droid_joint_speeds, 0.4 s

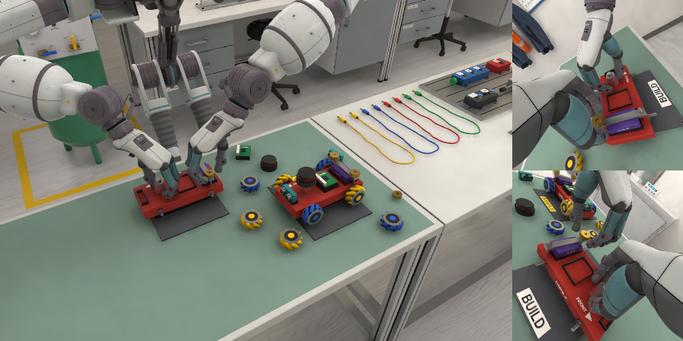R joints 85 79 -79 129 54 -45 32, 564 -282 75, 0 0 -100, 88 48 0, 28, tips 22 35 152, 33 84 154, 9 84 154. L joints 127 21 -120 107 85 -24 11, 609 -159 106, 0 -4 -100, -21 98 -4, 35, tips 22 -30 153, 33 -85 154, 9 -86 154. Torso joints 452. Base. Camera 1369 -455 780, -67 38 -64, 50 86 -1

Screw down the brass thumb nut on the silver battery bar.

[-0.01, 0.00, 0.00, 0.00, 0.00, 0.01, 0.00, 0.72, 0.000, 0.000, 0.000, 0.000, 0.000, 0.000, 0.000, 0.000, 0.000, -0.32, 0.12, 0.37, 0.19, -1.08, -0.61, 1.32, 0.71, 0.000, 0.000, 0.000, 0.000, 0.000, 0.000, 0.000, 0.000, 0.000, 0.002, 0.000, 0.000, 0.000]
